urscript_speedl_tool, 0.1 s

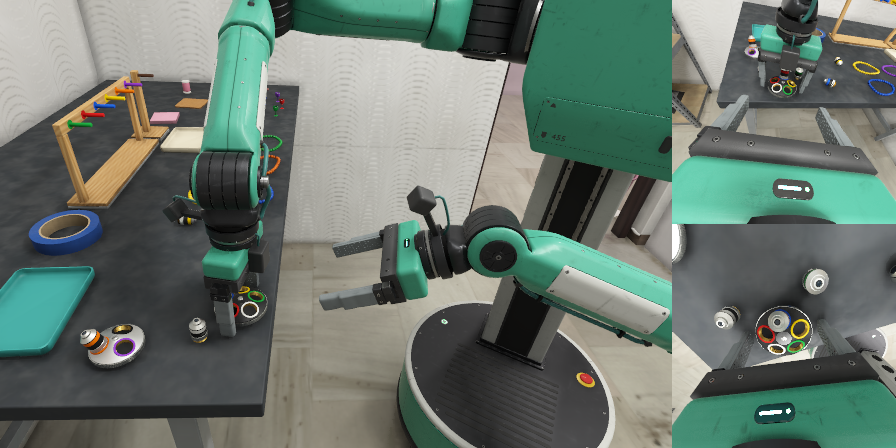R -126 456 455, -1 100 0, 16 0 99, 95. L 17 374 434, -90 41 14, 15 0 99, 100. Camera 471, 2 56 83, 100 -4 0

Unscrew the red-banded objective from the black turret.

speedl(in_tool([-0.003, -0.001, -0.018, 0.00, 0.00, 0.00]), a=5) # right
rq_move(34) # right
speedl(in_tool([0.001, -0.001, 0.017, 0.00, 0.00, 0.00]), a=5) # left
rq_move(23) # left
